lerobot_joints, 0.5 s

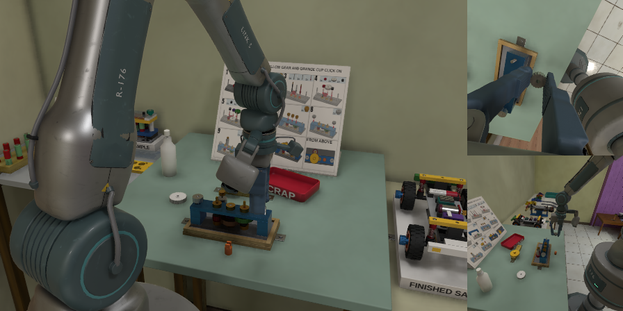R joints 41 14 128 0 37 -114, 335 -263 130, 1 -1 -100, -95 30 -1, 24. Torso joints 317. Base. Camera -412 -162 579, 91 -6 -40, -7 -100 0
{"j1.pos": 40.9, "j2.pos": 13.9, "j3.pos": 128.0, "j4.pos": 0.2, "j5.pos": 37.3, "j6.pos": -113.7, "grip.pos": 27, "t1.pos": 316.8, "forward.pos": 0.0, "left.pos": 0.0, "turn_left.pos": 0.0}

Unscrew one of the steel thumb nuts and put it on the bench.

{"j1.pos": 41.7, "j2.pos": 24.4, "j3.pos": 133.2, "j4.pos": -0.1, "j5.pos": 22.0, "j6.pos": -110.8, "grip.pos": 24, "t1.pos": 316.7, "forward.pos": 0.0, "left.pos": -0.1, "turn_left.pos": 0.0}
